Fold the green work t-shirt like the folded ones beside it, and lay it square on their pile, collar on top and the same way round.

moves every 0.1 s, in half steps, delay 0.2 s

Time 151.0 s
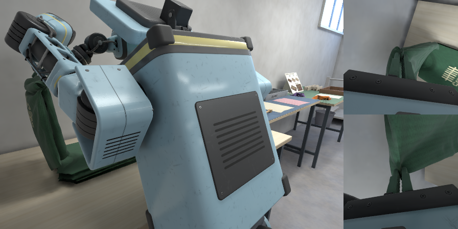C517 R404522407438561451543579544007e504488475 L366522451454582466559557557007e409486395

hold
hold
hold
hold
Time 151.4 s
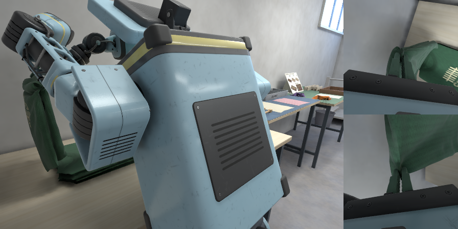C517 R403522407438561451543579544007e503488474 L365522450454582466559557557007e408486395

hold
hold
hold
hold
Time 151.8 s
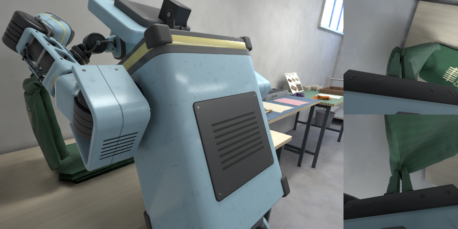C517 R403522407438561451543579544007e503488474 L365522450454582466559557557007e408486395

hold
hold
hold
hold
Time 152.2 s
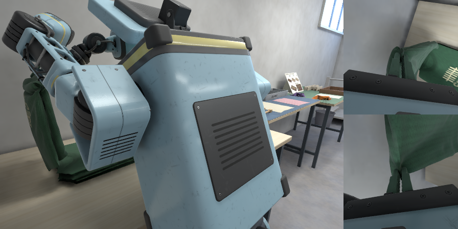C517 R403522407438561451542579544007e503488474 L365522450454582466559557557007e408486395

hold
hold
hold
hold
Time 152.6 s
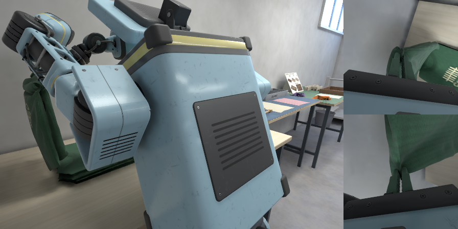C517 R403522407438561451542579544007e503488474 L365522450454582466559557557007e408486395

R500506498 L500506498
R498512498498498502500 L498510496498502500500
R498514498498498504500 L496514498
R498516498 L498516498
R500516498 L500518498
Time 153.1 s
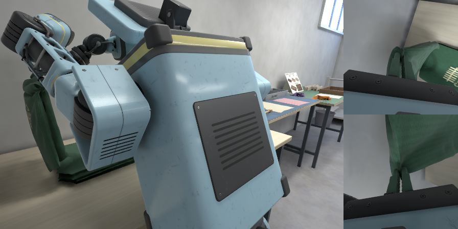C517 R403523407437560450542580544007e503489474 L365523449454582465560557556007e407486394

R500520498498500500500 L500518498
R500520500 L500520500
R500520502 L500522502
R507520505 L505522506
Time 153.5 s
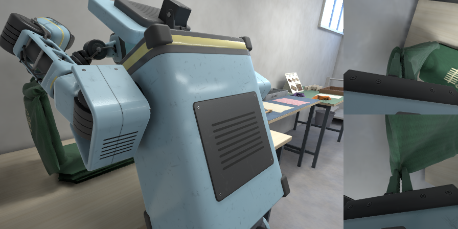C517 R402527406437559450541580543007e503490475 L365527449454582465560557556007e406488393

R511524509502500498500 L511522509
R517524515 L519522514
R522524518504502498500 L524524520502500500500
R524524524504502496500 L526526522502500502500
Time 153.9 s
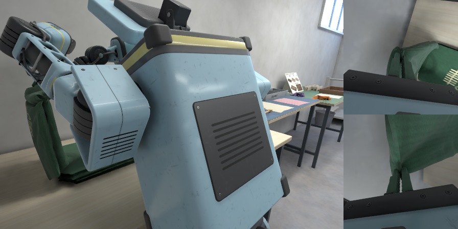C517 R403531407437559450541580543007e503491476 L365531450454582465560557556007e405490394

R526526522504500496500 L526528522
R526530522504500496500 L524530522e512506517
R524530520504500496500 L524528522502500500500
R524528522503500494500 L524528520504500500500
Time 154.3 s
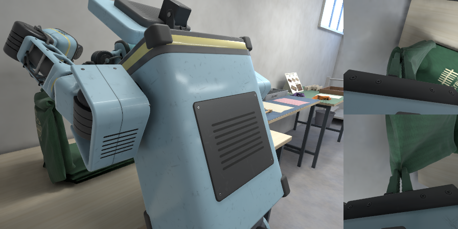C517 R409537412438562452543578545007e506490480 L371537455453582466559557557007e406492397

R524530522503500494500 L526530520
R524530520504500496500 L526532520502502500500
R526530522503502494500 L524530522504502500500
R526530522503502494500 L524530522
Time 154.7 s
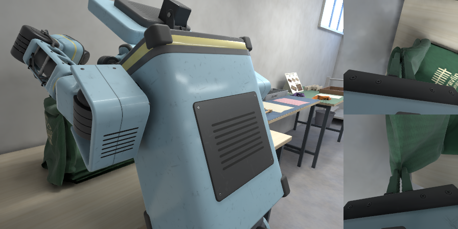C517 R414544416441566454546575548007e509490483 L376544459453582468559556558007e407494401

R524530522503500494500 L526530522504500500500
R524530522503500494500 L526530522504500498500
R524528522503500494500 L524528522504502498500
R524528520503500494500 L524528520504502498500
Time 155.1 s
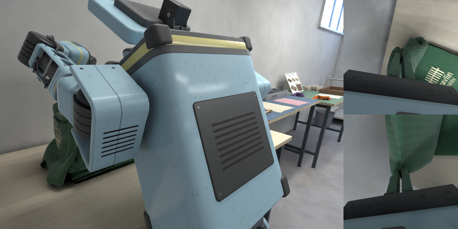C517 R419551421444570456550571549007e512489486 L382551464453583470559554559007e409497404

R524528518503500494500 L522526520506500497500e509506511
R522526518503500494500 L522526518
R520522518503502494500 L522522518504502500500
R520522516503502494500 L520522516504502498500
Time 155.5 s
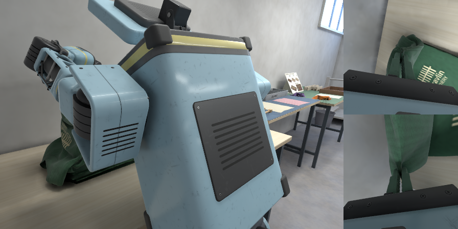C517 R425557426447573458553568551007e515490489 L387557469455585473560551561007e410500407

R518520516504500496500 L517520515504500498500
R515518515502500496500 L515520515504500498500
R515516513502500496500 L515516513504502500500
R509510507 L509508507
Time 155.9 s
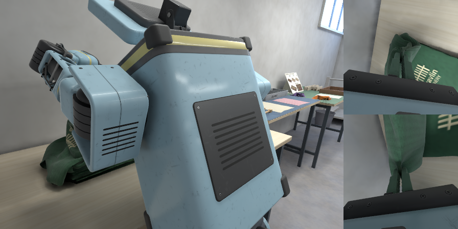C517 R429562429450577460556564553007e517490490 L391562472456586476561549562007e412502410

hold
hold
R500500500
hold
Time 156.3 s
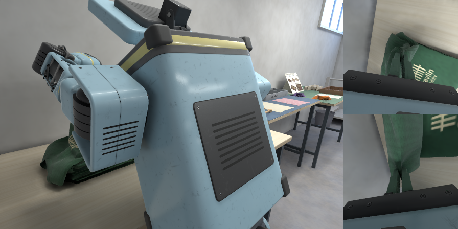C517 R431564431451578461557563553007e518491491 L393564474455587477561548563007e412504411

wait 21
R507508505500500498500 L505508506500500498500
R511516511502500496500 L511514511502500498500
R515520515504502496500 L516520517
R520522516504502496500 L518522518502502498500
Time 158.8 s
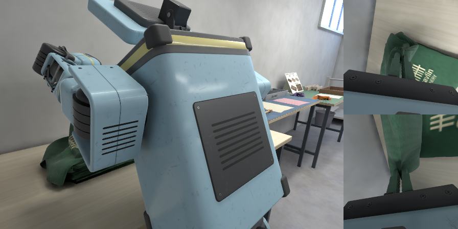C517 R431564431451578460557563553007e518491492 L393564474456587477562548563007e412504411

R522524518502500496500 L522524518504502498500
R522526520502500496500 L522526518
R522528520504500496500 L524528520502500500500
R524528520505500493500 L524528520504500500500
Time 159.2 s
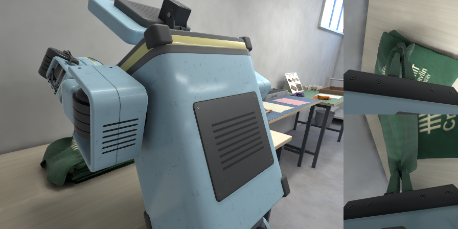C517 R436570436454580462560559554006e519491493 L398570479457588480562545564007e414507414

R526528520503500494500 L524530522504502498500e518514516
R526530522503500494500 L526530522504502498500
R526530522505500493500 L526528522
R526530522505500493500 L526528522504500498500
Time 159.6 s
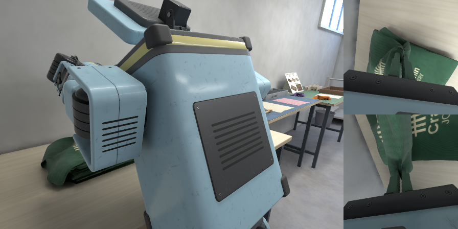C517 R440575439457583465562556556006e521492495 L402576483458589481563544564007e418511418

R524528522503500494500 L526528522
R524526522503500494500 L524526522504502500500
R524526520503500494500 L524526522504502500500
R524524520503500494500 L522524520
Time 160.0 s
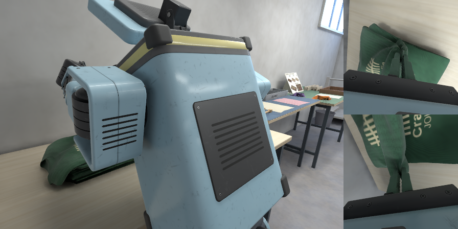C517 R446583445461586467564551557006e523493497 L409583488459590483563541565007e422516422

R522524518504500496500 L522524518502500500500
R520522518504502496500 L522520518504502500500
R520520518503502494500 L522520516
R520518516503500494500 L520518516504500500500
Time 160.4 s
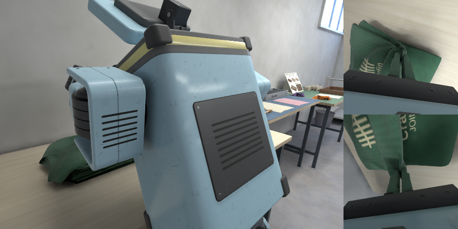C517 R451588449464588469566547559006e525495498 L413588492459590485564540566007e427520426

R517518515504500496500 L518518516
R515516515504500496500 L515516515
R513514513504500496500 L515514513502502500500
R513512511 L513512511
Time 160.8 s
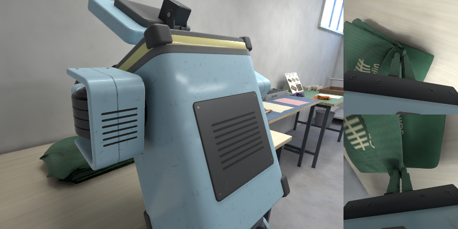C517 R455592453467590472568543559006e526495499 L417592496459590487564539567007e432524428

R513510509502500496500 L511510511
R511510509 L511510509502500500500
R509508509502500498500 L511508507
R509506507502500498500 L507506507
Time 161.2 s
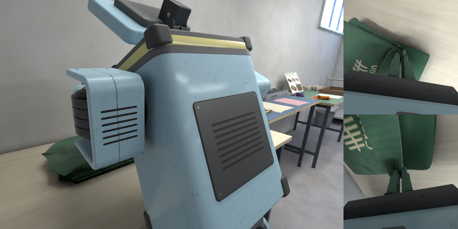C517 R458595455470591473569540560006e527496500 L420594498459590488564538567007e436527430

R504504504502500498500
L502502502
hold
hold
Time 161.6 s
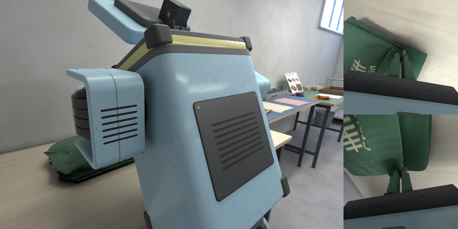C517 R459596456471592474569539560006e527496501 L421596499459590488564538567007e438529431

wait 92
R502502502 L504502504502500498500
R507504505502498500500 L507504505504502498500
R509504507 L509506507
R509504507502500498500e507504505 L507506507
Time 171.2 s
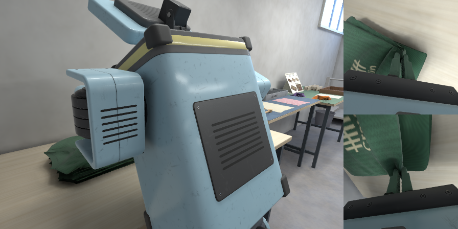C517 R459596456471592474569539560006e527496501 L422596499459590489564537567007e438529431

R509506507e509510509 L509506507502500498500
R507506505502500500508e509510509 L507504505502500498508
hold
R500498502500500498514 L500500502500500500510
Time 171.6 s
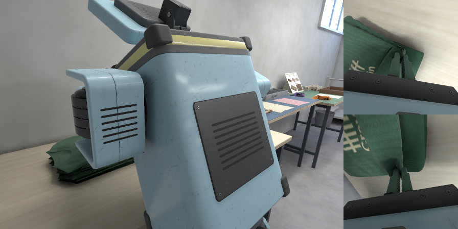C517 R461597458472593475569538561006e529497502 L423597501460591491565536567007e439530431

R500496500 L500498500
R500498500500500500510 L500498500500500500510
R500496498 L500496500
R500496500 L500496500
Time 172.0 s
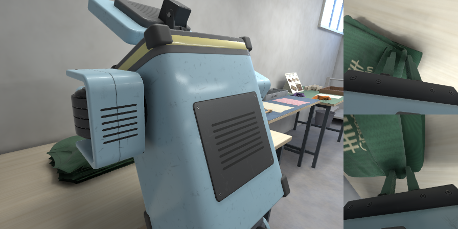C517 R462597458472593475570537561024e530498503 L424597501460591491565535567025e440530431

hold
hold
hold
R498490498 L498490498
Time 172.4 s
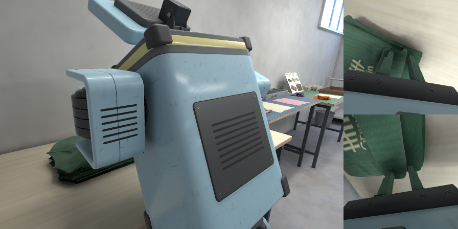C517 R462596458472593475569537562034e530498503 L424596501460591491565535567034e440530431

R498480498500502498500 L498480498498500500500e502482500
R498472498502502498500 L498472498498500498500
R498470498 L500468498
R498462496 L498462496500500498500
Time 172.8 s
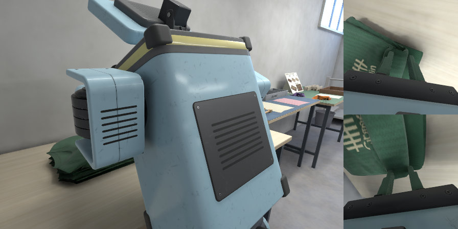C517 R461594458472593476570537561034e530497502 L423593501460591490565536567034e440528431

R496458496 L496458496
R493454493 L491454493498500498500
R491450491 L491452491
R487448487 L487450487498500498500
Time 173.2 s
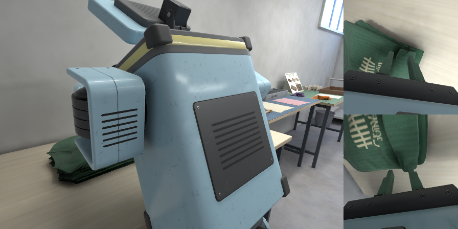C517 R461585457473593476570536561034e533493502 L423585500461592490566535567034e437523430

R483450485 L485450485496500498500
R482452484 L480450484
R482456484498500500500 L483454485498500500500e485468489
R485460485498500502500 L483460485498500500500e489468491
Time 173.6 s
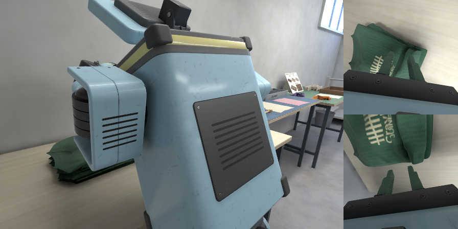C517 R457574454473593476570536561034e534489500 L420574497462592488566536566034e434516428

R487468489 L487470487496500500500
R491482495 L493482493
L498494498
hold
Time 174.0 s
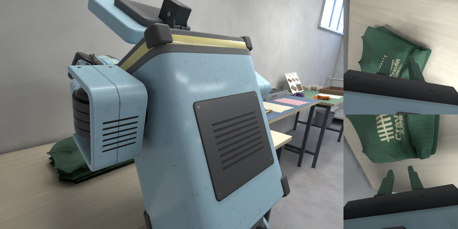C517 R454566451472593476570537561034e534486498 L417566494462592486566537565034e431510426

hold
R496506498500500498497 L500508496502500498497
R490514499502500498494 L499516490504500496493
R482524500506500495500 L496524482503500494500
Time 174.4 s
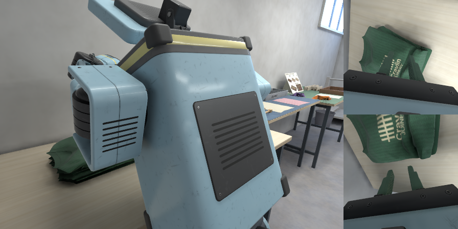C517 R454566451472593476570537561034e533486498 L417566494462592486566537565034e431510426

R480528500505500493494 L496528480505502491495
R478532500507500491500 L496532478505502491500
R476534500507500491494 L498536478507500491493
R478538500507500491500 L498540478507502489500
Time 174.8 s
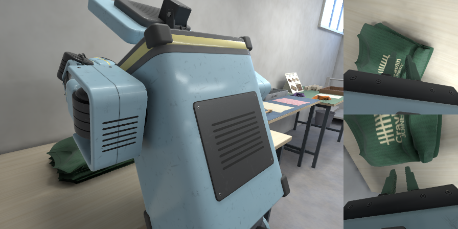C517 R451570451475594478571533562022e528487496 L416570491466593489568532566022e424510422

R480540502509500491494 L496542480507502489494
R486542501509500491500 L499542486507502487500e470512479
R490542501509500489500 L501542492509502487500
R496540502507500491500 L502540496507502491500
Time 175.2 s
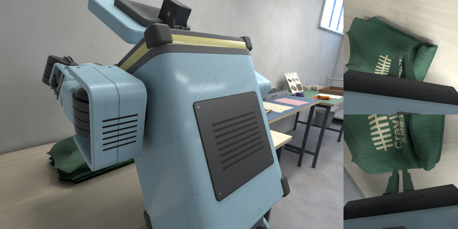C517 R446580451483597485573523564010e518491492 L415580486474596496571522567009e415512416

R500538502505500493497 L502538500505500493500
R502536502506500495500 L502536502503500494500
R500532502506500495495 L502532502504502496491
R500528500 L500528500504502496500
